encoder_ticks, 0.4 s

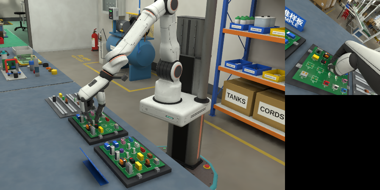R joints 2 3 126 -40 22 44, 589 -34 48, -1 2 -100, 93 -36 -2, 0, tips 22 51 176, 23 79 178, 10 64 89, -14 60 80, -31 60 72. Torso joints 360. Base. Camera 1356 882 605, -72 -60 -35, -64 76 3
2066,2084,3485,1595,2302,2546,0,22,51,176,23,79,178,10,64,89,-14,60,80,-31,60,72,360,0,0,2048

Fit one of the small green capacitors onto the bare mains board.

2066,2090,3492,1582,2293,2564,1,23,70,170,26,60,171,9,63,89,-15,60,80,-31,60,72,360,0,0,2048
